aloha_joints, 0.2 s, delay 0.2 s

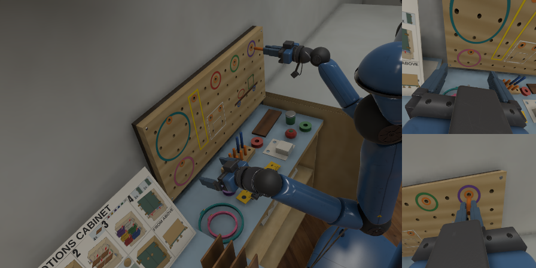R joints 12 4 134 15 -49 -11, 598 -282 415, 100 -1 -1, -1 -100 2, 11. L joints 27 -12 136 35 -63 -30, 507 304 276, 93 -10 -35, -10 -99 0, 94. Torso joints 664. Base. Camera 37 819 1016, 53 -56 -64, -80 -57 -17
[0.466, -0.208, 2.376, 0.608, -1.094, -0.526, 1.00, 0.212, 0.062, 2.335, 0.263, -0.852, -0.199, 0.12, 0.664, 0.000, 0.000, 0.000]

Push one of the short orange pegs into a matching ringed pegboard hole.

[0.466, -0.209, 2.376, 0.608, -1.094, -0.526, 1.00, 0.201, 0.102, 2.283, 0.251, -0.839, -0.193, 0.00, 0.664, 0.000, 0.000, 0.000]
